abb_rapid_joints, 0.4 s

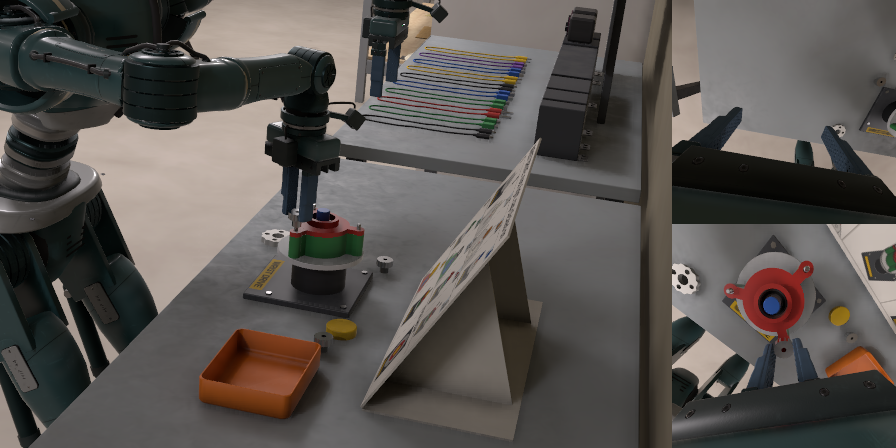R joints 94 30 -96 105 -87 85 -165, 422 -84 965, -1 0 -100, 86 -50 -1, 25. L joints 113 66 -102 101 -79 97 -145, 440 352 1062, 0 0 -100, 0 -100 0, 110. Torso joints 405. Base. Camera 841 -1533 1540, -22 90 -37, 96 27 8
T_ROB_R: MoveAbsJ [94.2,30.1,-96.3,105.5,-87.1,85.2,-164.7], vmax, fine, tool0;
T_ROB_R: g_MoveTo 25.0;
T_ROB_L: MoveAbsJ [112.7,66.1,-102.3,101.1,-79.4,96.6,-145.3], vmax, fine, tool0;
T_ROB_L: g_MoveTo 110.0;
Set_torso [404.9];
Set_base [0.0,0.0,0.0];

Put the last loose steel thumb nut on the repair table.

T_ROB_R: MoveAbsJ [98.1,33.8,-93.9,108.8,-82.9,88.8,-146.3], vmax, fine, tool0;
T_ROB_R: g_MoveTo 14.1;
Set_base [-0.2,0.1,0.0];
